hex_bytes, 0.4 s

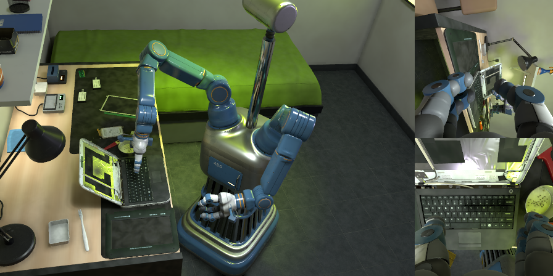R -183 1208 1209, -19 98 -4, -16 1 99, 115, tips 0 -72 116, 16 70 117, -15 68 119. L 102 1204 956, -97 20 -14, -20 -98 -1, 30, tips 0 27 116, 15 -26 117, -16 -25 117. Camera 1324, 6 67 74, 100 -9 0

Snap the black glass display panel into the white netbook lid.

9E0C987867D371ACE23F68008C580580072F80B800746806801800800800800800BCB800800800800800800800800800
